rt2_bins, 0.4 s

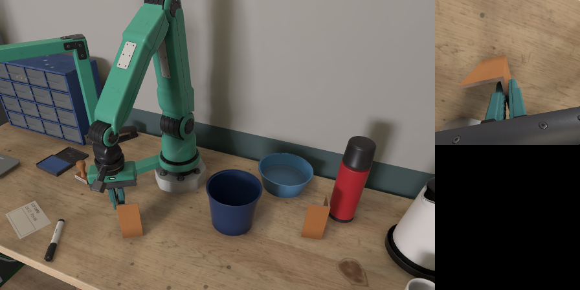R 128 -244 104, 0 0 -100, -36 -93 0, 6. Camera 792 -363 712, -70 45 -55, 53 85 1

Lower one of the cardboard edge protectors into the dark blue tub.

0 128 128 144 128 128 128 241
